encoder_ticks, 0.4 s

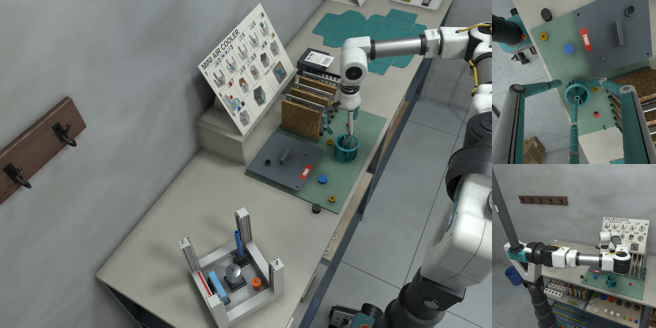R joints 79 84 -87 107 -94 82 -106, 404 -420 175, 0 0 -100, 63 -78 0, 57, tips 0 -35 200, 30 18 200, -30 18 199. Torso joints 493. Base. Camera 160 542 1217, 36 -52 -78, -87 -49 -7
2943,3006,1056,3262,980,2981,843,57,0,-35,200,30,18,200,-30,18,199,493,0,0,2048

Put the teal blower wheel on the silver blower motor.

2887,3043,1034,3197,975,2901,748,57,0,-35,200,31,18,200,-30,18,199,493,0,0,2048
